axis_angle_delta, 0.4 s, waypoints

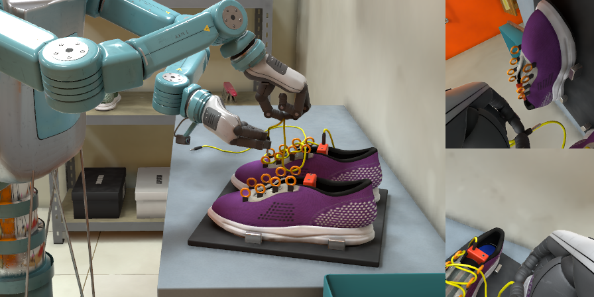R 630 -85 186, 0 26 -97, 100 0 0, 0, tips 17 37 107, 19 50 107, 7 45 63. L 603 -71 141, 88 36 -31, -38 93 -1, 0, tips 18 -36 106, 19 -53 108, 7 -45 63. Base. Camera 839 -1374 555, -23 92 -31, 97 25 1

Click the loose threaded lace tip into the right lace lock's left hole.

right position: 0.4 -0.2 -0.3; rotation: -0.35 -0.90 -0.28 0.1; gripper: 0.0; thumb: 0.1 0.7 -0.4; index: 0.1 -0.4 -0.2; middle: 0.0 0.0 0.0
left position: 0.0 0.0 0.0; thumb: 0.0 -0.4 -0.2; index: 0.1 0.5 -0.3; middle: 0.0 0.0 0.1
